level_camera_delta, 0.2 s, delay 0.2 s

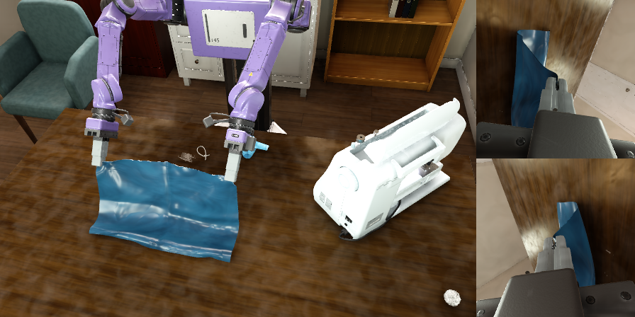R -459 764 706, -18 69 -71, 16 73 67, 4. L -69 744 612, -24 66 -71, -13 -74 -66, 2. Camera 923, -5 74 67, 100 7 0

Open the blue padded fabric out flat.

R517570568540500489502 L519579578541500485498
